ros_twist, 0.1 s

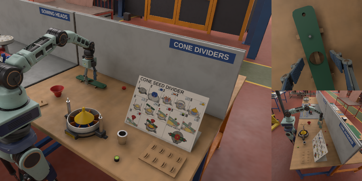R 687 130 881, 0 -1 -100, 100 1 0, 84. Base. Camera -395 -971 1714, 72 46 -52, 56 -83 5

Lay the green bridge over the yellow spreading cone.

twist: {linear: {x: -0.001, y: 0.001, z: -0.017}, angular: {x: 0.00, y: 0.00, z: 0.00}}
gripper: {position: 0.084}
cmd_vel: {linear: {x: 0.000, y: 0.000}, angular: {z: 0.00}}
